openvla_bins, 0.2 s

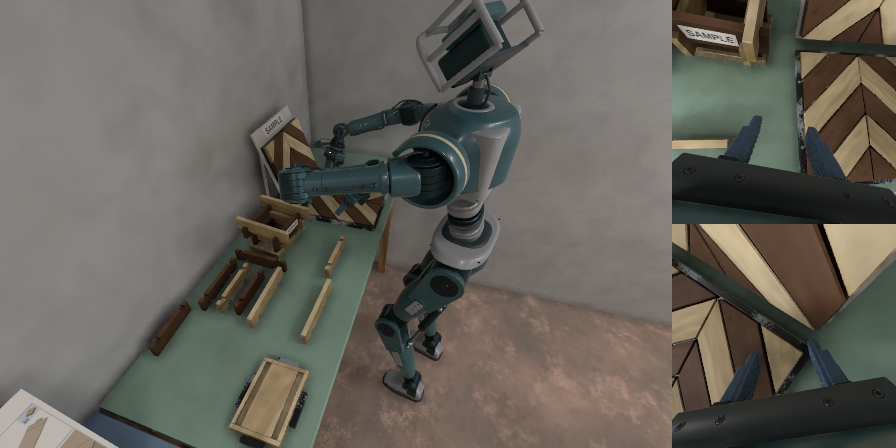R -32 -222 1513, -26 88 40, -45 -48 75, 59. L 27 -60 1179, -44 49 75, 51 -55 66, 55. Base. Camera 837, -2 -77 -64

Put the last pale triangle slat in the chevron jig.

133 117 120 129 135 138 138 128 128 128 128 128 128 129 128 128 128
